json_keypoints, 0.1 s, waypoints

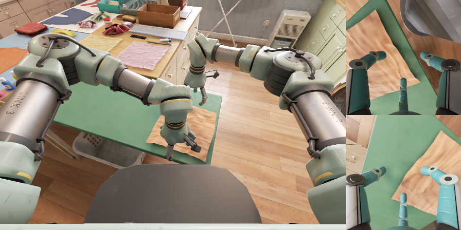R 604 -95 51, 0 0 -100, -95 32 0, 84, tips 0 -50 146, 43 25 146, -43 25 146. L 353 -8 50, 0 0 -100, -95 32 0, 84, tips 0 50 147, 43 -25 147, -43 -25 146. Base. Head 0 52. Camera 103 0 553, 62 0 -79, 0 -100 0
{"right": {"points": [604.3, -94.7, 170.9, 653.2, -111.6, 50.8, 554.7, -78.4, 51.1], "thumb": [0.0, -50.2, 146.3], "index": [42.9, 25.0, 146.4], "middle": [-43.3, 25.2, 146.1]}, "left": {"points": [353.3, -7.1, 170.5, 303.6, 8.9, 50.6, 402.2, -24.3, 50.4], "thumb": [0.0, 49.9, 146.7], "index": [43.3, -25.1, 146.8], "middle": [-43.3, -24.9, 146.2]}, "base": [0.0, 0.0, 0.000], "head": [0.000, 0.900]}

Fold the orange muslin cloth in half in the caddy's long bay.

{"right": {"points": [599.6, -95.9, 137.4, 648.6, -112.9, 17.3, 549.8, -79.1, 17.6], "thumb": [0.0, -49.4, 146.2], "index": [43.8, 25.5, 146.3], "middle": [-43.7, 25.3, 146.1]}, "left": {"points": [349.9, -6.5, 137.2, 300.2, 9.4, 17.2, 398.9, -24.5, 17.2], "thumb": [0.0, 49.7, 146.7], "index": [43.4, -25.1, 146.1], "middle": [-43.7, -25.0, 146.3]}, "base": [-0.2, -0.6, 0.000], "head": [-0.003, 0.900]}
